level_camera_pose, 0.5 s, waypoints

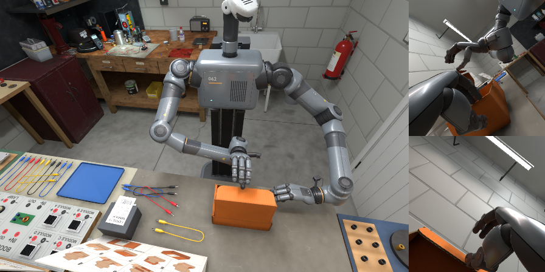R 109 594 367, -13 28 -95, -4 -96 -28, 42, tips 17 19 123, 26 77 125, 6 77 125, -15 77 121. L 261 760 397, -71 71 3, 71 71 -3, 32, tips 17 -23 123, 26 -70 125, 6 -72 125, -15 -71 121. Base. Camera 831, -3 70 71, 100 4 0
R527649342487528405496404472042t500500500i500500500m500500500r500500500 L565690349429571503571571497032t500500500i500500500m500500500r500500500 B500500500

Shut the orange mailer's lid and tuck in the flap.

R527649339489557419492418443047t500494500i500500499 L565691349430572503572570498029i500501500m500507499
